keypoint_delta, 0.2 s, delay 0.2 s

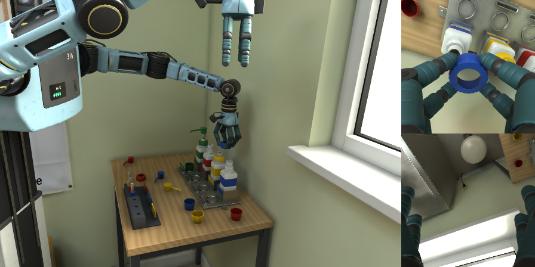R 75 41 670, 0 100 0, 7 0 100, 112, tips 19 -66 131, 19 66 131, -19 66 131, -19 -66 131. L 116 400 1120, -1 100 0, -62 -1 79, 21, tips 19 19 130, 19 -18 130, -19 -19 130, -19 20 130. Base. Camera 642, 1 31 95, 100 -4 0

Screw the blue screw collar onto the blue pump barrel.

R500500500499500500499499500 L518507481512500489492499510t500490497i500517493m500517493r500482494 B500500500
